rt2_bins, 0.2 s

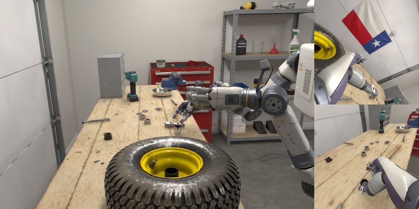R 637 -99 77, 58 36 -73, 52 -85 0, 39, tips 15 10 124, 15 83 125, 6 44 75, -10 40 66, -21 39 60. L 535 241 312, 59 -81 5, -81 -59 7, 96, tips 15 12 123, 21 -106 124, 4 -106 125, -13 -107 122, -28 -104 102. Base. Camera 564 1111 511, 14 -95 -29, -99 -14 -2

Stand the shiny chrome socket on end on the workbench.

0 118 130 128 128 128 133 151 128 128 128 128 128 128 128 128 128 128 128 128 128 128 128 128 128 128 128 128 128 0 128 128 128 128 128 128 128 128 128 128 128 128 128 128 128 128 128 128
